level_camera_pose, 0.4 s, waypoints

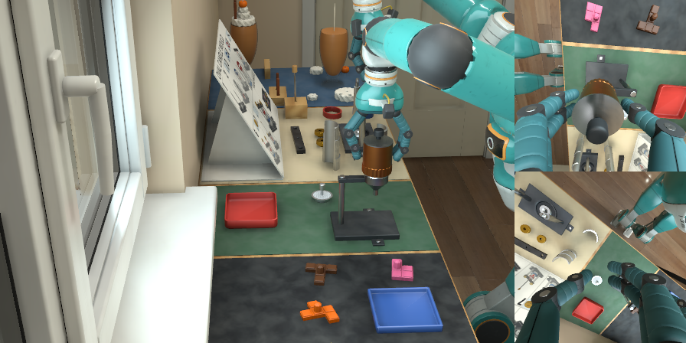R 236 585 1582, 10 99 -4, 65 -9 -76, 21, tips 0 -20 145, 12 18 146, -12 18 146. L 220 661 1362, 0 100 0, -100 0 -4, 59, tips 0 38 145, 12 -38 147, -12 -38 147. Base. Camera 836, -1 46 89, 100 2 0
R559646645510599496565491424021t500500500i500500500m500500500 L555665591500600500400500496059t500500500i500500500m500500500 B500500500

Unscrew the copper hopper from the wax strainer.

R559646645510599496565491424022 L555665591500600500434500575060t500501500
